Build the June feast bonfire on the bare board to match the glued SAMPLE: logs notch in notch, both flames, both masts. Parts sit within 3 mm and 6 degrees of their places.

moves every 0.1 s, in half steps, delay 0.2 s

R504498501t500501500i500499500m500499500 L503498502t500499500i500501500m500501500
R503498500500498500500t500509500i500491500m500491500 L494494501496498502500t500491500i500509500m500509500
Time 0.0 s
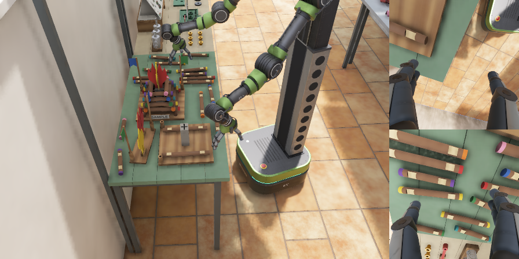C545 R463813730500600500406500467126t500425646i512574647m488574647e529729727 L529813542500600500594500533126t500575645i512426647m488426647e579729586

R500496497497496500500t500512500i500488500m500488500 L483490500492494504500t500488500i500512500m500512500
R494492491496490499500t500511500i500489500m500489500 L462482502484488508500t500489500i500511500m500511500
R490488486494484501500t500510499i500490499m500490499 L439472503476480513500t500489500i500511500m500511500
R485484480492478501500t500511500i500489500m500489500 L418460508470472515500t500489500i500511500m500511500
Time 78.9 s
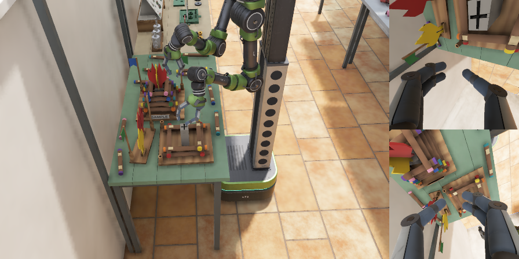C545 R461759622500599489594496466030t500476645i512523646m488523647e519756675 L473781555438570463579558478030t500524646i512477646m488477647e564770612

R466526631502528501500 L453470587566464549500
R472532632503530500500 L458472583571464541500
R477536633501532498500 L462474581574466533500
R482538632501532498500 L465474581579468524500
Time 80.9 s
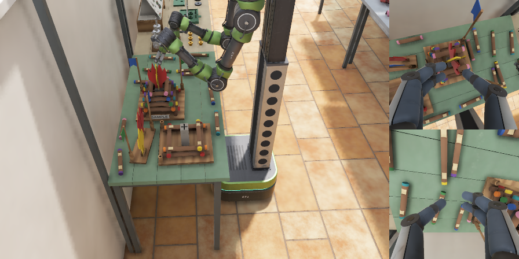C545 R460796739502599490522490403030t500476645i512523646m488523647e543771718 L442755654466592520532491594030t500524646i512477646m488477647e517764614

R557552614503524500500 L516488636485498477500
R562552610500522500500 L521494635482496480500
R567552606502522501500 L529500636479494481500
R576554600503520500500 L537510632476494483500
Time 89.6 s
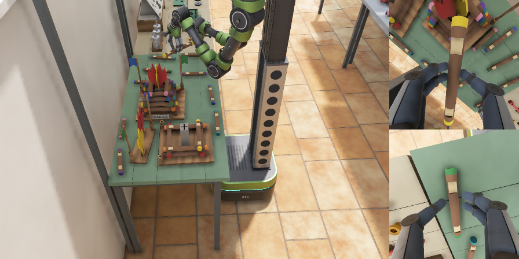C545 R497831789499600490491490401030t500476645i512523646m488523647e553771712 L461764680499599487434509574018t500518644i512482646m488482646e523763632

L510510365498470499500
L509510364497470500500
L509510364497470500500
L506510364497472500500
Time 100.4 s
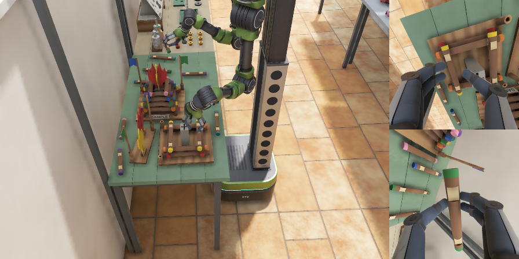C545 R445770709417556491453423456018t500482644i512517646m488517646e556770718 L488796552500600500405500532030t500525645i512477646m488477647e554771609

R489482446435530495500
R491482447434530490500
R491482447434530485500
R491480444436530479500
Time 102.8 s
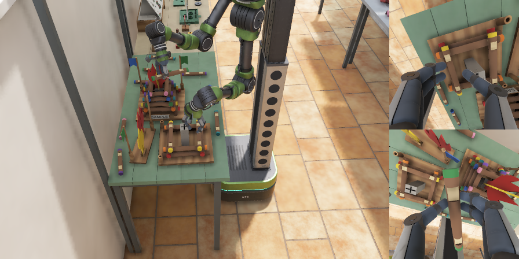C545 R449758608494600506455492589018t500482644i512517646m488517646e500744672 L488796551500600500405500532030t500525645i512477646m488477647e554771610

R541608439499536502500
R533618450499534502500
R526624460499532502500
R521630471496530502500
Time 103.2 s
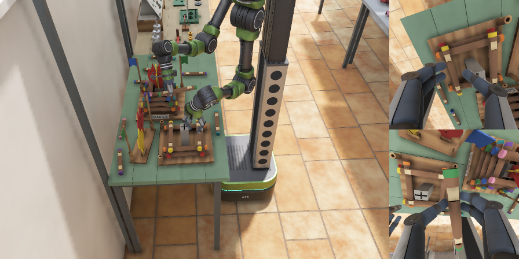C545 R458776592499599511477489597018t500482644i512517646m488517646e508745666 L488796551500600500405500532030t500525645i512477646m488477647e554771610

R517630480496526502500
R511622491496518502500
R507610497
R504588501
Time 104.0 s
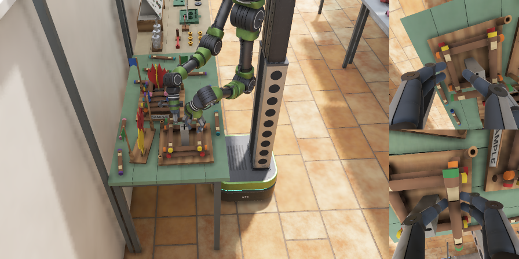C545 R463814585500599511496489599018t500482644i512517646m488517646e512748667 L488796551500600500405500532030t500525645i512477646m488477647e554771610

hold
hold
hold
hold
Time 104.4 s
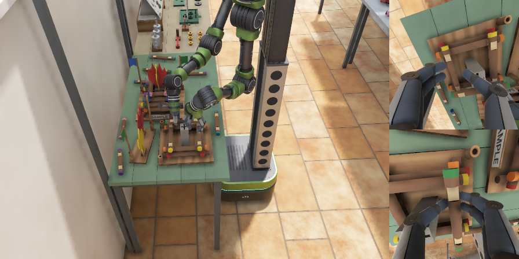C545 R462815585500599510496490599018t500482644i512517646m488517646e512748667 L488796551500600500405500532030t500525645i512477646m488477647e554771610

R502498504
hold
hold
R502498504
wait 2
R502506501500500497500
R501516498501502496500
R502522497
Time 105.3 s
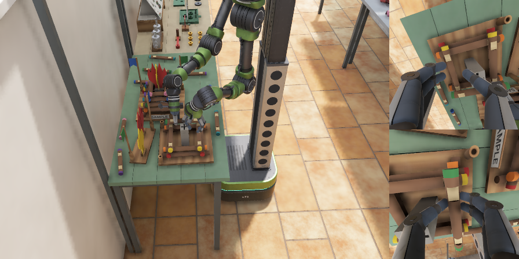C545 R462815586500599510496490599018t500482644i512517646m488517646e512748667 L488796551500600500405500532030t500525645i512477646m488477647e554771610

R502520497500500497500t500515494i500487494m500486495
R504518501t500505499i500495499m500495499
R502514501t500499500i500501500m500501500
Rt500498500i500502500m500502500
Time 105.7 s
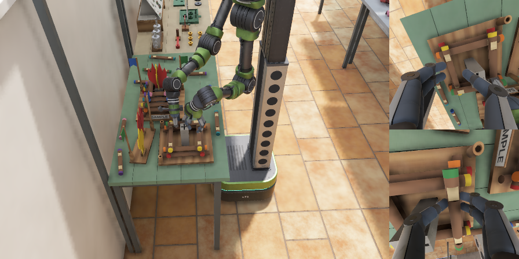C545 R462819585502599511496489599018t500482644i512517646m488517646e511746666 L488796551500600500405500532030t500525645i512477646m488477647e554771610

Rt500497500i500503500m500503500
R503486502
R503466502
R502438504i500502500m500503500
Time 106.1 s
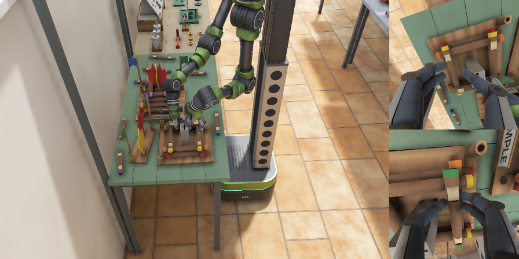C545 R462820585502599511496490599024t500479645i512520646m488520647e511746665 L488796551500600500405500532030t500525645i512477646m488477647e554771610

R501412508t500499500
R503392520500504500500t500498501i500502501
R504380532500506500500
R503378551499508502500
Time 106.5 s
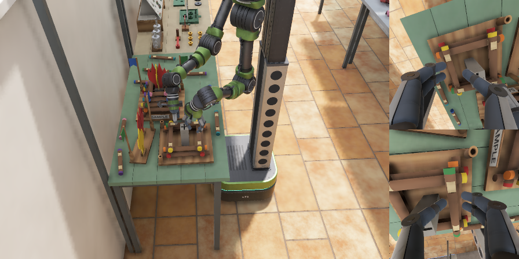C545 R462809586502599510496490599028t500477645i512522646m488523647e512747667 L488796551500600500405500532030t500525645i512477646m488477647e554771610

R503386568500510503500
R505396587500510503500
R505408599502512501500
R507422611502512501500
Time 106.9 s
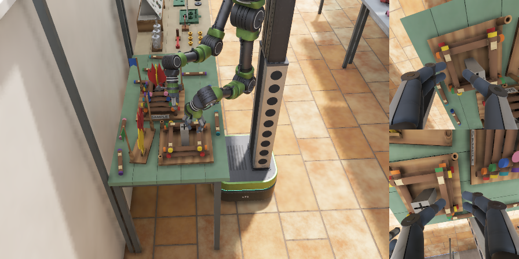C545 R463788594501600509501491600030t500476646i512523647m488523647e514752672 L488796551500600500405500532030t500525645i512477646m488477647e554771610

R507434618502514501500
R505446624500514503500
R506456629500516503500
R507464632500516503500
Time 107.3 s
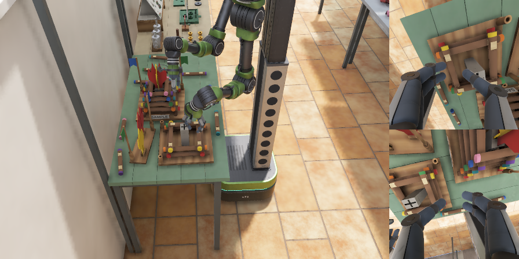C545 R463775613501600509509491599030t500476646i512523647m488523647e516757681 L488796551500600500405500532030t500525645i512477646m488477647e554771609

R505470634500516503500
R505478634500516503500
R506484637500518503500
R506488637500518503500
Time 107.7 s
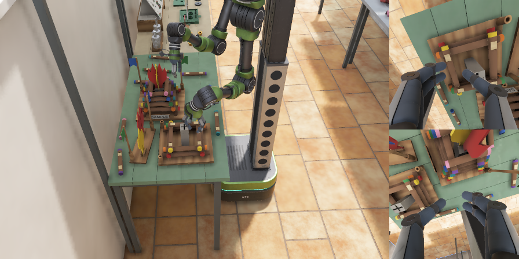C545 R464768639499600508520493598030t500476646i512523647m488523647e521764695 L488796551500600500405500532030t500525645i512477646m488477647e554771609

R506492637500518503500
R506496637500518503500
R507500635502518504500
R507502635502518504500
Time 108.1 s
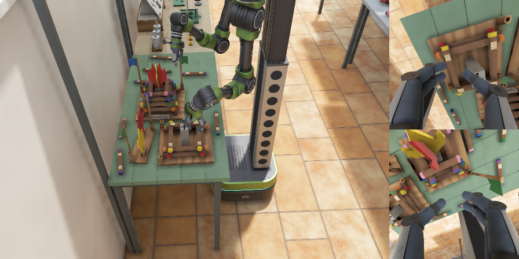C545 R465766663498600507531494595030t500476646i512523647m488523647e527768706 L488796551500600500405500532030t500525645i512477646m488477647e554771609

R507504635502518504500
R507506635502520504500
R507508635502520504500
R507510635502520504500
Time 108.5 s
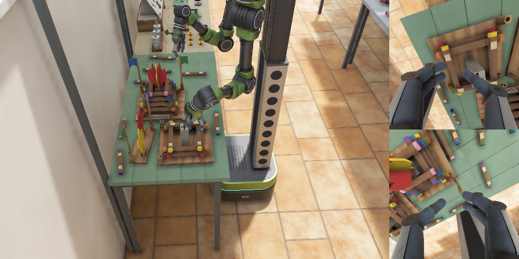C545 R466767686496600508541495591030t500476646i512523647m488523647e535770714 L488796552500600500405500532030t500525645i512477646m488477647e554771609

R507512635501518506500
R507512635501520506500
R507512635503520507500
R507512635503520507500
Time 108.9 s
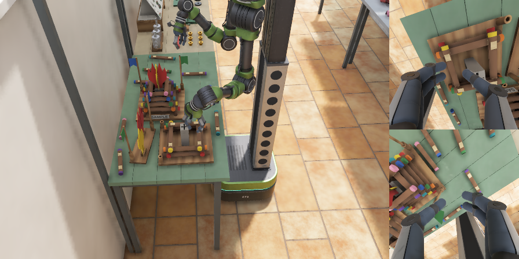C545 R466768707495600508551496586030t500476646i512523647m488523647e541770717 L488796552500600500405500532030t500525645i512477646m488477647e554771609

R505514634503520507500
R505514634503520507500
R505514634503518507500
R505514634504518508500
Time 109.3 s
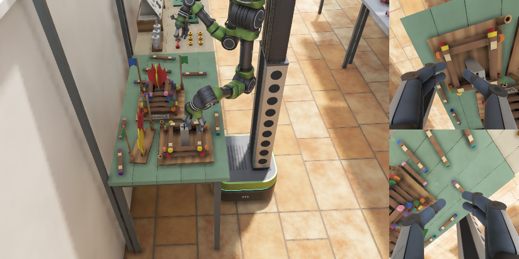C545 R467771731492599509561498579030t500476646i512523647m488523647e544771718 L488796552500600500405500532030t500525645i512477646m488477647e554771609

R505514634505518506500
R505516634504518505500
R505516634503516502500
R505516634503514502500
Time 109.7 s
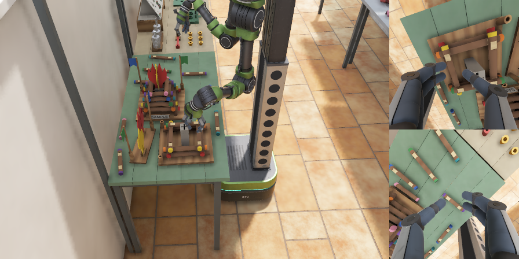C545 R468773754489599511570499572030t500476646i512523647m488523647e543771721 L488796552500600500405500532030t500525645i512477646m488477647e554771609

R505516634504514501500
R505518634503512500500
R505520634503510500500
R507522632501508498500
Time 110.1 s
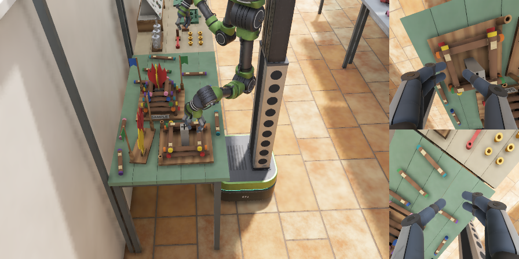C545 R468777781489599513576499565030t500476646i512523647m488523647e536769731 L488796552500600500405500532030t500525645i512477646m488477647e554771609

R506522629500506497500
R506524619500504497500
R505526607
R505526580501502498500
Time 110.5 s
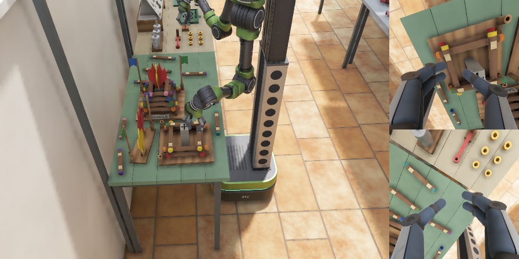C545 R469780801491599513579499562030t500476646i512523647m488523647e532766740 L488796552500600500405500532030t500525645i512477646m488477647e554771609

R505524552
R503516524
hold
R503500500
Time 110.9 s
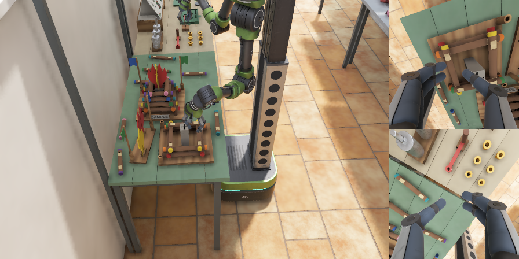C545 R469785815492599513579498561030t500476646i512523647m488523647e529763750 L488795552500600500405500532030t500525645i512477646m488477647e554771609

hold
hold
hold
hold
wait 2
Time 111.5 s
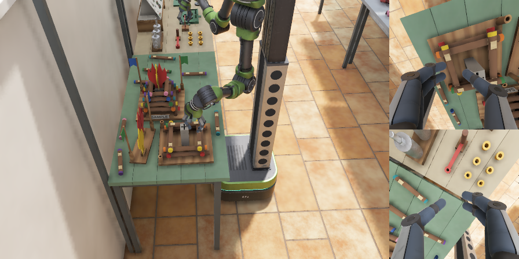C545 R470786815492599514579498561030t500476646i512523647m488523647e529763750 L488796552500600500405500532030t500525645i512477646m488477647e554771609

R502498494
hold
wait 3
B500500503
B500500513
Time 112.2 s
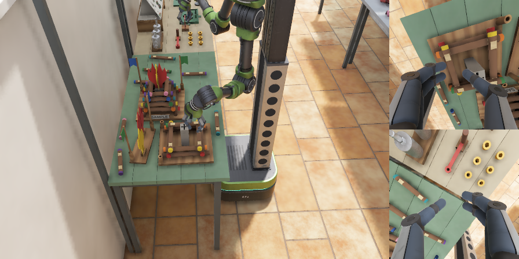C545 R470786815492599514579498561030t500476646i512523647m488523647e529763750 L488796552500600500405500532030t500525645i512477646m488477647e554771609

B500500528
B499500543
B499501554
B499501563
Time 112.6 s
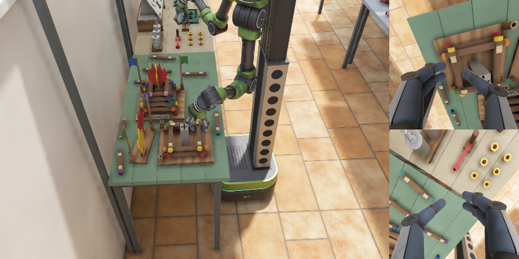C545 R458786807491599513574498567030t500476646i512523647m488523647e523763746 L496795546500600500403500525030t500525645i512477646m488477647e558771608

B499500570
B499500573
B499500573
B499501570
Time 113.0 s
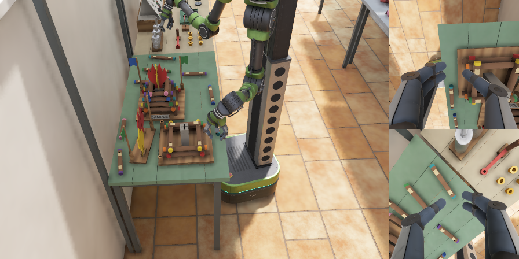C545 R432786781489599511559498580030t500476646i512523647m488523647e507763735 L522796533500600500400500505030t500525645i512477646m488477647e570771607

B499501564
B500500554
B500500543
B500500529
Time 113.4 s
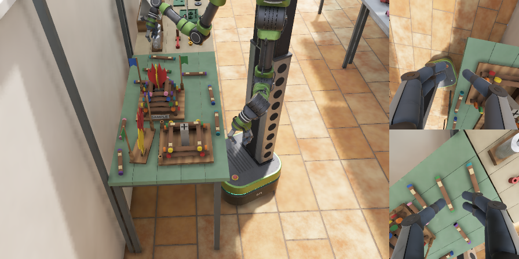C545 R414786755487599509544498590030t500476646i512523647m488523647e497763724 L545796527500600500401500487030t500525645i512477646m488477647e579771607

B500500515
hold
hold
hold
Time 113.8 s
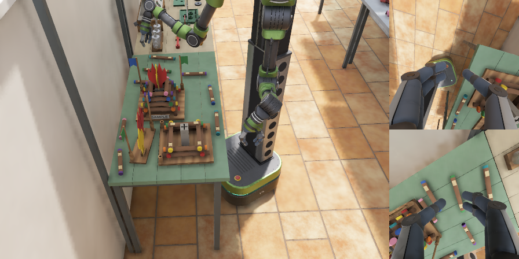C545 R407786743486599508538498593030t500476646i512523647m488523647e492763717 L556796525500600500402500480030t500525645i512477646m488477647e584771608

hold
hold
R503510500 L491502506
R503526502500498497500 L477504515
R507554505497496493500 L457508533
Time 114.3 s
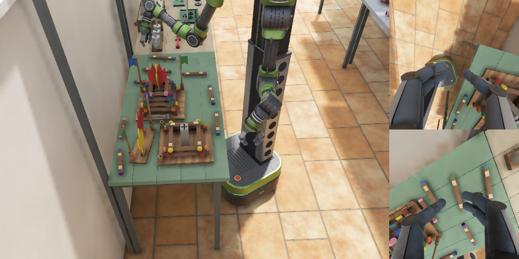C545 R408786743486599508538498593030t500476646i512523647m488523647e492763717 L555796525500600500402500480030t500525645i512477646m488477647e584771608

R505574506495492489500 L439510548502502501500
R505596506494486484500 L424514566502504501500
R503610507495482479500 L414514579503506502500
R504620505496480475500 L416516590503508502500
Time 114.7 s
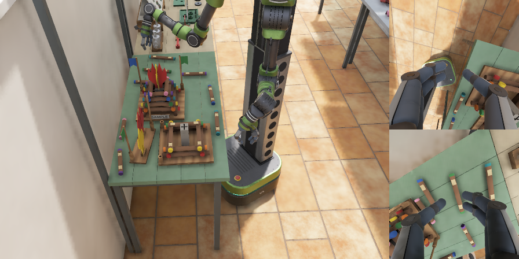C545 R408794744490599506536498593030t500476646i512523647m488523647e492763717 L549797530500600501402500480030t500525645i512477646m488477647e585771612

R504620505496480475500 L422518596505508503500
R503610502496484478500 L430518602504508505500
R504596501499488484500 L439518606505508503500
R504572501499492492500 L447518612505510503500
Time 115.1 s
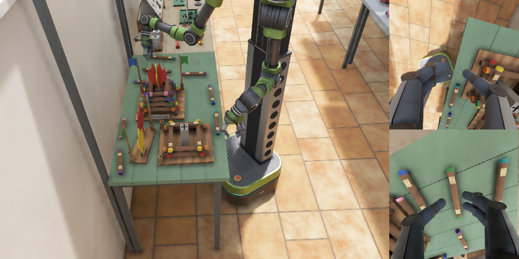C545 R409815745504600503524496597030t500476646i512523647m488523647e487760719 L533800545500600502401500484030t500525645i512477646m488477647e591770618

R504550498500496497500 L455518615507510505500
R503526500 L465520618507510505500
L473522621507508505500
L483530620505508503500
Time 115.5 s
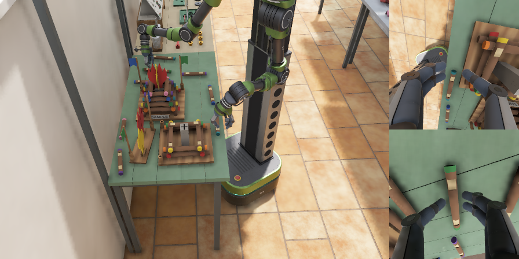C545 R409829745511599502518496598030t500476646i512523647m488523647e481757722 L523803564499600505400499490030t500525645i512477646m488477647e601767622

L491540616505508503500
L501562602505508503500
L507582583505506503500
L508594557503504502500
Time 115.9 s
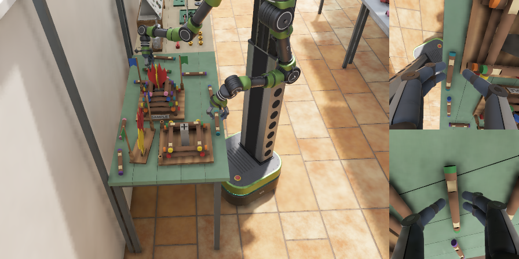C545 R409831745511599502518496598030t500476646i512523647m488523647e481756722 L518808586498600508400498495030t500525645i512477646m488477647e614764620

L507592535503504502500
L506576516
L504556505
L502530501
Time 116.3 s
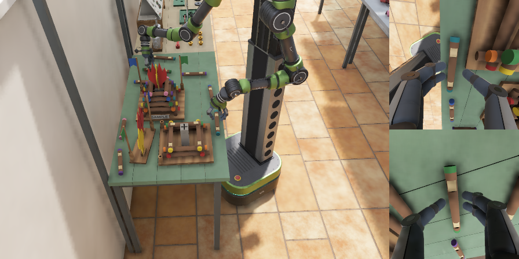C545 R409831745511599502518496598030t500476646i512523647m488523647e481756722 L519823598497599510400497498030t500525645i512477646m488477647e621762615

L503512500
hold
hold
hold
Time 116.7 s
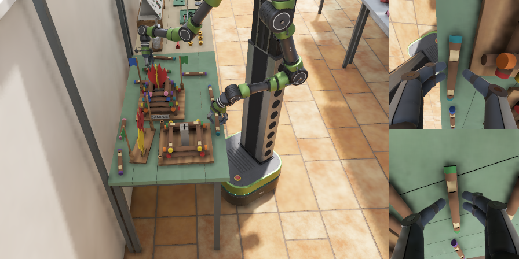C545 R409831745511599502518496598030t500476646i512523647m488523647e481756722 L519831599497599510400497499030t500525645i512477646m488477647e621762615

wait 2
R501508498
R502520497
R502532497
R502538497
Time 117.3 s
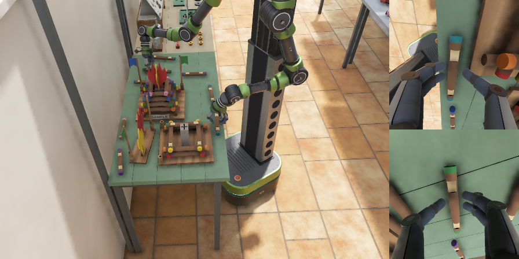C545 R409832745511599502518496598030t500476646i512523647m488523647e480756722 L519831599496599510400496499030t500525645i512477646m488477647e621762615

R501534498
R501526498
R503514500
hold
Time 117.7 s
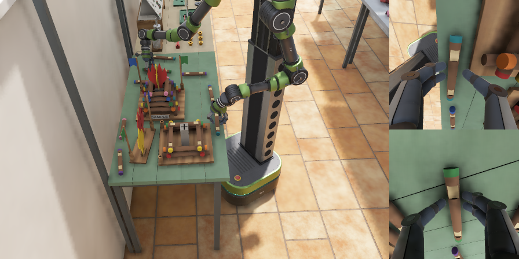C545 R409838745511599502518496598030t500476646i512523647m488523647e479755723 L519831599496599510400496499030t500525645i512477646m488477647e621762615

R503500500
Rt500505500i500495500m500495500
Rt500506500i500494500
Ri500494500m500494500
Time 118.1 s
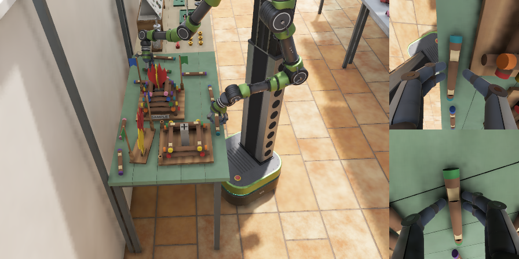C545 R409839745511599502518496598030t500476646i512523647m488523647e478754723 L519831599496599510400496499030t500525645i512477646m488477647e621762615

Rt500506500i500495500m500494500
Rt500508497i500494498m500494498
Rt500517493i500487495m500488495
Rt500522489i500483492m500484493
Rt500520490i500484493
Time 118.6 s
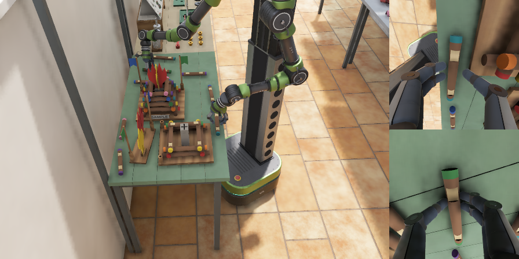C545 R409839745511599502518496598020t500480646i512518647m488518647e478754723 L519831599496599510400496499030t500525645i512477646m488477647e621762615

Rt500521490i500483493m500483493
Ri500482493
hold
R503494500
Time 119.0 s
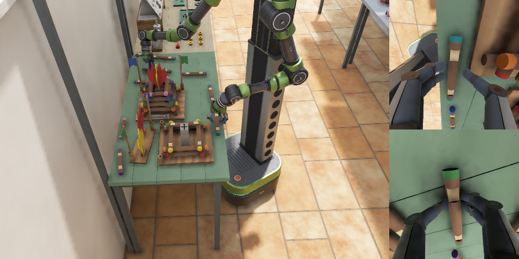C545 R409840745511599502518496598018t500482644i512517646m488518646e478754723 L519831599496599510400496499030t500525645i512477646m488477647e621762615

R503490500
R503478500
R503462500
R501436498
R501408498
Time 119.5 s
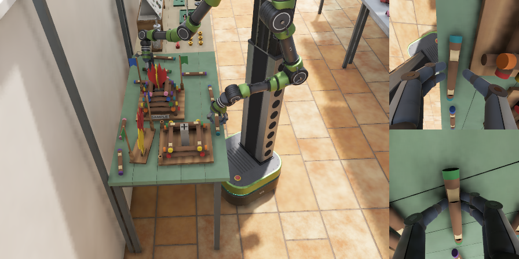C545 R409839745511599502518496598018t500482644i512517646m488518646e478755723 L519831599496599510400496499030t500525645i512477646m488477647e621762615

R503384495
R506370495502500501500
R510368490506506509500
R511368488509514519500
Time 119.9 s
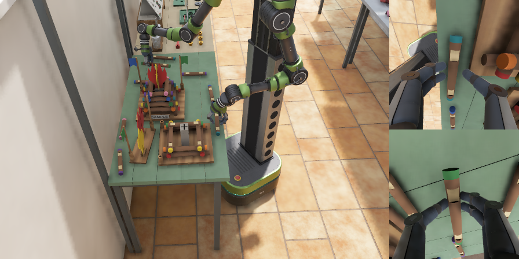C545 R408824745510599502518496598018t500482644i512517646m488518646e482757721 L519831599496599510400496499030t500525645i512477646m488477647e621762615

R514368483508520527500
R518366478506522533500
R521366473501522533500 L503500500
R523366467497522532500
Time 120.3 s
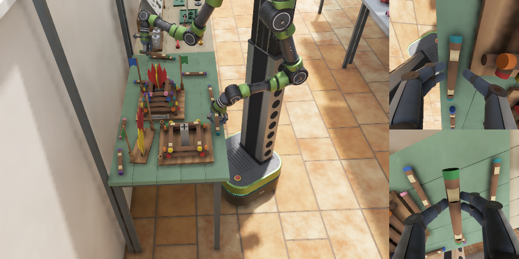C545 R410798743499600506527494596018t500482644i512517646m488518646e491763716 L519831599496599510400497499030t500525645i512477646m488477647e621762615

R525370461491518530500
R531374453488516528500
R535382444481512523500
R540390433478508521500
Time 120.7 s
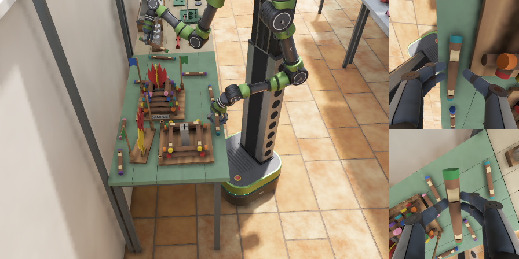C545 R413778738482598506538501593018t500482644i512517646m488518646e496765714 L519831599496599510400496499030t500525645i512477646m488477647e621762615

R547402420474502516500
R552416409473496510500
R557438398475490504500
R560456391477488498500
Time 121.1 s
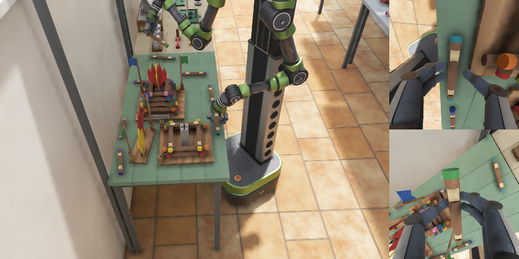C545 R419758726469595496542517589018t500483644i512517646m488518646e499766713 L519831599496599510400496499030t500525645i512477646m488477647e621762615

R562478385482486494500t500520491m500482492
R563494380487484491500
R564508379494482488500
R562514378498480486500
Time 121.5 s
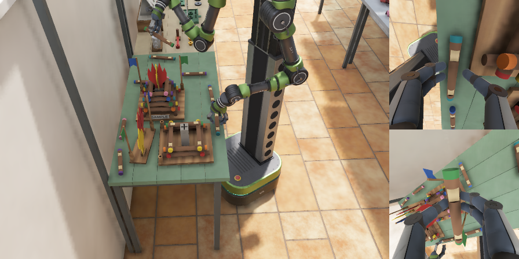C545 R429749708468593482537530588018t500482644i512517646m488518646e504768709 L519831599496599510400496499030t500525645i512477646m488477647e621762615

R558516377500480486500
R554516376503480485500
R552516375507480483500
R548516374508480481500
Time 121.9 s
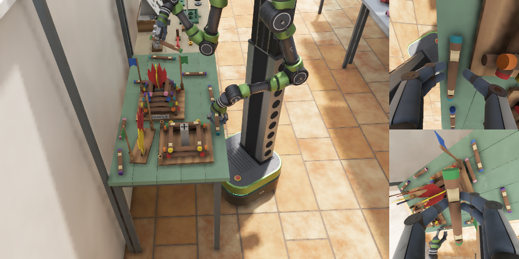C545 R441752683479595477528529592018t500482644i512517646m488518646e512770701 L519831599496599510400496499030t500525645i512477646m488477647e621762615

R544518372511480481500
R541518370513480482500
R538516367514482483500
R535516368515482486500
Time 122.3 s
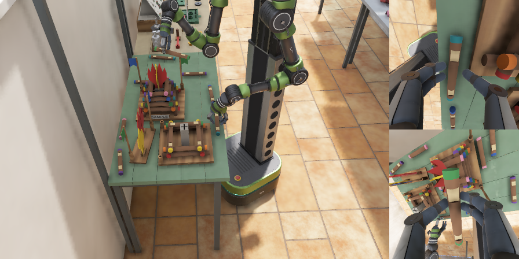C545 R450755661493598481519520596018t500482644i512517646m488518646e511770696 L519831599496599510400496499030t500525645i512477646m488477647e621762615

R532516366515484486500
R527516365516484487500
R525516365519484487500
R521516363520486489500
